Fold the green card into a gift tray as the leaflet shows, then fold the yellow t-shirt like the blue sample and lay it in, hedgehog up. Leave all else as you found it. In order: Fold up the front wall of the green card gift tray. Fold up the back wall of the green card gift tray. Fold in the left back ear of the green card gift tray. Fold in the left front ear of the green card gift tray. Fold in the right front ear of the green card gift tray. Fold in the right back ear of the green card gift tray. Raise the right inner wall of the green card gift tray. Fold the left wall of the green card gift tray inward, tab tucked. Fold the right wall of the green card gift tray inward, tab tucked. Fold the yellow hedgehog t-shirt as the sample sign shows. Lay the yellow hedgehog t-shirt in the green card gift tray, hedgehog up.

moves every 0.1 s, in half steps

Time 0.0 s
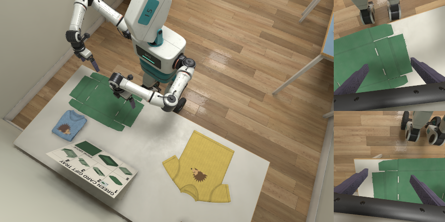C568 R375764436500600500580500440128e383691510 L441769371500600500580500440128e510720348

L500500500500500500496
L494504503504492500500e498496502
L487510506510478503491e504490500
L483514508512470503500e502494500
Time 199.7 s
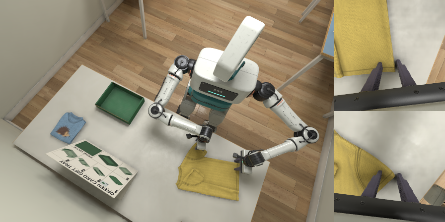C568 R560799306500600495515505599046e493739342 L622799274499600495516505599043e691726306

hold
hold
hold
R500502500502500500492 L500502500502500500493
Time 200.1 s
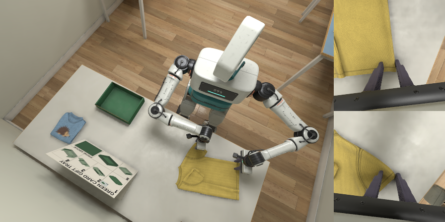C568 R560799306500600495515505599031e493739342 L622799273499600495516505599029e691726306

hold
R500504500500500500500
hold
hold
hold
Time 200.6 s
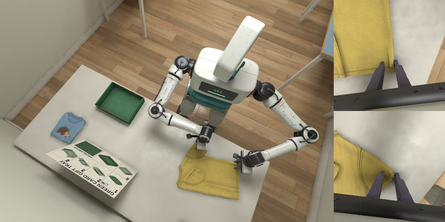C568 R560799306499600495515505599031e493739342 L622799273499600496516504599029e691726306

R500502502502500500494 L500502502500500498494
hold
hold
L500502500
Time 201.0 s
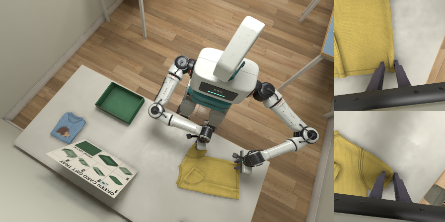C568 R560799306499600496516504599025e493739342 L622799274500600495516505599024e691726306

hold
hold
R500504500500500500493 L500502500500500500494
hold
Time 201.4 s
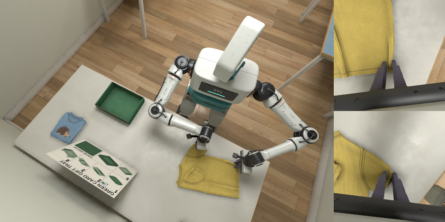C568 R560799306499600495516505599018e493739342 L622799273500600495516505599017e691726306

hold
R502504502502500500494 L500502500502500500494
hold
hold
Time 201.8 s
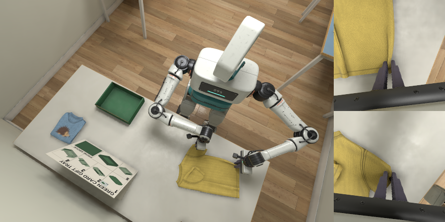C568 R560799306499600495516505599013e493739342 L622799273499600496516504599011e691726306

R500504502500500500495 L500502502500500500496
hold
L502504500500500500503
R500504500502500500495 L500504500500500500495
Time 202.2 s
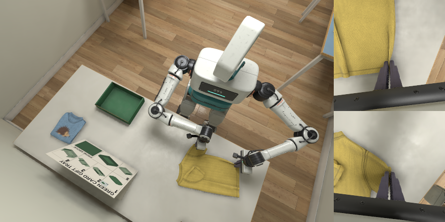C568 R560799306499600495516505599003e493739342 L622799274499600495516505599006e691726306

hold
hold
hold
hold
